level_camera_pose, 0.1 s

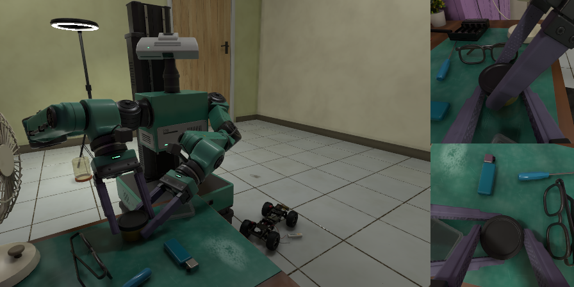R -165 283 411, 35 85 -40, -76 0 -65, 61. L -158 300 421, -62 41 -67, -74 0 68, 51. Camera 318, 0 29 96, 100 1 0
R459571353535585460424500435061 L460575355438541433426500568051

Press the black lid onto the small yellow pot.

R459571353535585460424500435073 L461575355438541433426500567071
